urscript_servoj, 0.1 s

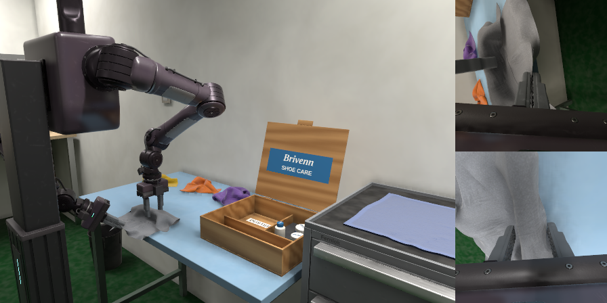R joints 73 12 -123 104 -57 -24 -90, 278 -29 40, 0 0 -100, 100 0 0, 46. L joints -39 26 -62 97 44 4 -86, 158 10 15, 75 -34 -57, -52 24 -82, 2. Torso joints 861. Base. Camera -363 -1035 523, 71 68 -21, 69 -72 0
servoj([1.2815, 0.2028, -2.1538, 1.8112, -1.0012, -0.4220, -1.5701]) # right
rq_move(148) # right
servoj([-0.6766, 0.4495, -1.0829, 1.7013, 0.7634, 0.0766, -1.5021]) # left
rq_move(250) # left
set_torso([0.861])
set_base([0.000, 0.000, 0.0000])

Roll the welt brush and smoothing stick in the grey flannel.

servoj([1.3334, 0.2328, -2.1037, 1.9011, -1.0757, -0.4034, -1.4760]) # right
rq_move(137) # right
rq_move(255) # left
set_base([0.000, 0.000, -0.0001])
